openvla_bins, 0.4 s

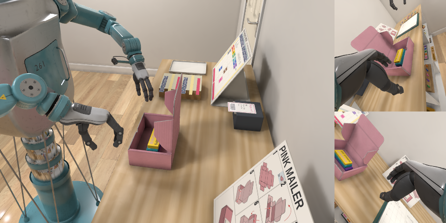R -162 80 694, 21 80 56, 97 -23 -3, 44, tips 15 14 125, 21 74 126, 4 73 125. L -100 -68 1114, 10 93 36, -47 -27 84, 80, tips 15 1 124, 21 -94 125, 4 -94 125. Base. Camera 1489, 1 -83 -56

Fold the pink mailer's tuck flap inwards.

157 67 165 125 111 138 78 129 134 126 128 122 126 128 125 127 147 133 139 109 173 149 213 128 128 128 128 128 128 128 128 128 128 128 128
